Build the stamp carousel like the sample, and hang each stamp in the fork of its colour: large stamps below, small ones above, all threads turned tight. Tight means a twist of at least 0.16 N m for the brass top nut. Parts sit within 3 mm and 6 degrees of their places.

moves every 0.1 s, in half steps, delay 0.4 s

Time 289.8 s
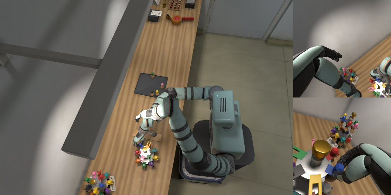C560 R470820341513596477415499448015t512525604i517554605m504553605e525794423 L489715342500600500599500489080t513510603i518411604m503410605e545721296

R503496501
hold
R502496499500498500500t500508498i500495499m500497499
R502498499500500500500t500503500i500498500m500499500
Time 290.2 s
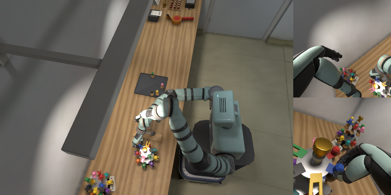C560 R469821341515596478419500442015t512525604i517554605m504553605e525795421 L489715341500600500599500489080t513510603i518411604m503410605e545721296

Rt500499500i500501500m500501500
Rt500499500i500501500m500501500
R504496501t500498500i500502500m500502500
Rt500498500i500503500m500503500
R503496501t500495500i500506500m500506500
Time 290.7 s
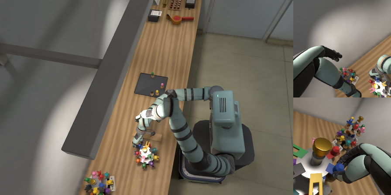C560 R469821340515596478419500442016t512525605i518554605m503553605e525795421 L489715341500600500599500489080t513510603i518411604m503410605e545721296

Rt501494500m500506500
R501494504
R492486513
R482478529
